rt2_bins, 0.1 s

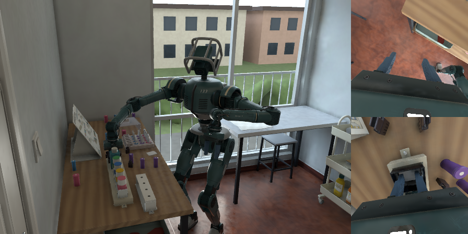R 594 -267 43, 1 0 -100, -83 56 0, 28. L 444 324 198, 25 5 -97, -31 -94 -13, 70. Base. Camera 1618 1010 853, -75 -58 -32, -62 79 1

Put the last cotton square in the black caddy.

0 127 128 138 128 128 130 190 128 128 128 128 128 128 93 128 128 128
